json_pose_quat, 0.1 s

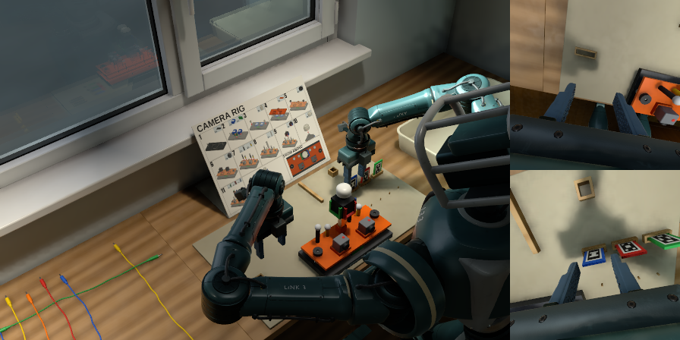R 519 -173 72, 0 0 -100, 0 -100 0, 48. L 402 242 160, 0 0 -100, 0 -100 0, 58. Base. Camera -318 773 1188, 62 -43 -65, -61 -79 -5
{"right": {"position": [0.519, -0.173, 0.072], "rotation": [0.000, 1.000, -0.001, 0.001], "gripper": 0.048}, "left": {"position": [0.402, 0.242, 0.160], "rotation": [0.000, 1.000, 0.002, 0.001], "gripper": 0.058}, "base": [0.000, 0.000, 0.000]}

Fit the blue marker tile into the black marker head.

{"right": {"position": [0.519, -0.173, 0.066], "rotation": [0.000, 1.000, -0.002, 0.002], "gripper": 0.026}}
